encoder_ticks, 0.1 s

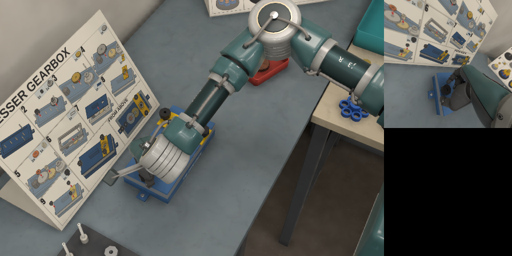R joints 96 13 -115 95 61 -85 124, 567 7 74, 0 0 -100, 81 -59 0, 22, tips 15 21 124, 15 73 125, 6 43 72, -10 41 63, -22 40 56. Torso joints 717. Base. Camera 171 486 1043, 30 -53 -79, -87 -50 0
3144,2201,743,3125,2745,1077,3454,22,15,21,124,15,73,125,6,43,72,-10,41,63,-22,40,56,717,0,0,2048

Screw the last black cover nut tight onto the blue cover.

3174,2286,705,3212,2647,1274,3232,23,14,21,124,15,74,125,6,44,73,-10,41,65,-22,40,58,717,0,0,2048
